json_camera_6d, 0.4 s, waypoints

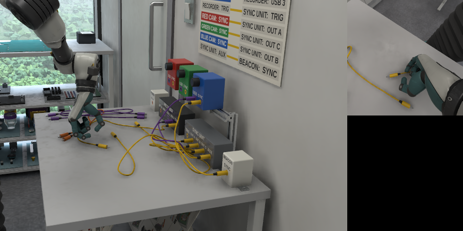R -244 62 1257, 51 84 18, -77 54 -33, 8, tips 18 31 106, 18 63 108, 6 44 74, -10 40 66, -22 39 60. Base. Camera 494, 3 -95 -31
{"arm": {"position": [-0.244, 0.062, 1.257], "rotation": [0.377, -0.029, -0.926, -0.771, 0.544, -0.330], "gripper": 0.008, "thumb": [0.018, 0.031, 0.106], "index": [0.018, 0.063, 0.108], "middle": [0.006, 0.044, 0.074], "ring": [-0.010, 0.040, 0.066], "little": [-0.022, 0.039, 0.060]}, "base": [0.000, 0.000, 0.000]}

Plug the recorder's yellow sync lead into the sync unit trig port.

{"arm": {"position": [-0.247, 0.056, 1.260], "rotation": [-0.178, 0.007, -0.984, -0.863, 0.480, 0.160], "gripper": 0.008, "thumb": [0.018, 0.031, 0.107], "index": [0.017, 0.063, 0.109], "middle": [0.006, 0.044, 0.074], "ring": [-0.010, 0.040, 0.065], "little": [-0.021, 0.039, 0.058]}, "base": [0.000, 0.000, 0.000]}
